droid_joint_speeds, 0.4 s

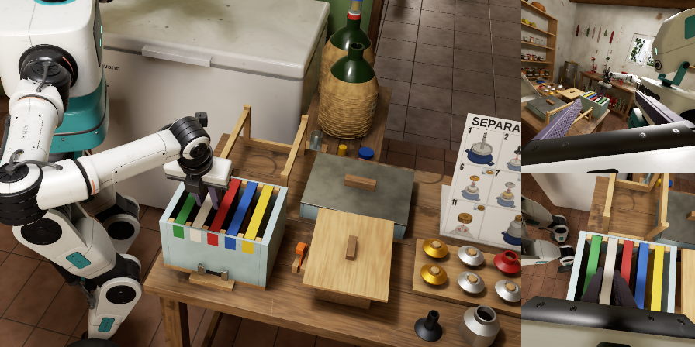R joints 76 96 -77 121 -76 73 -42, 357 -357 930, 15 32 -94, 91 -42 0, 26. L joints 27 62 6 103 -30 86 -27, 360 232 1215, -5 -100 -7, -92 1 40, 128. Torso joints 345. Base. Camera 278 -1282 1822, 15 74 -66, 98 -17 3

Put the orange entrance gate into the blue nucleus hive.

[0.11, -0.10, 0.20, -0.13, 0.12, 0.28, 0.06, 0.80, 0.00, 0.00, 0.00, 0.00, 0.00, 0.00, 0.00, 0.00, 0.000, 0.000, 0.000, 0.000]
